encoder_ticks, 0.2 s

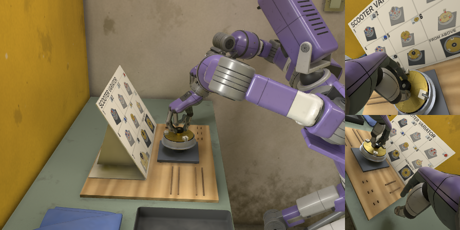R joints 140 84 -87 122 97 -65 5, 472 -271 149, 1 1 -100, 82 57 1, 14, tips 15 26 125, 15 67 125, 6 43 75, -10 40 66. L joints 150 13 -107 105 75 -89 116, 530 -16 111, 0 0 -100, -92 -40 0, 22, tips 15 -28 124, 24 -66 125, 6 -65 125, -10 -41 64. Torso joints 253. Base. Camera 441 1114 657, 9 -91 -40, -99 -11 2
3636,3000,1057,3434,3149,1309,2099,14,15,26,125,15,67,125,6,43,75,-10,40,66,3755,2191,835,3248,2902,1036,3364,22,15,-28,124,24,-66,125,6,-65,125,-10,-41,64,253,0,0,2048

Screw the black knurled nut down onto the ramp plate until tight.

3639,2999,1059,3433,3151,1306,2099,14,15,26,125,15,67,126,6,44,74,-10,40,66,3754,2290,836,3324,2832,1198,3120,7,18,-56,114,22,-52,121,6,-53,120,-10,-41,61,251,0,0,2048
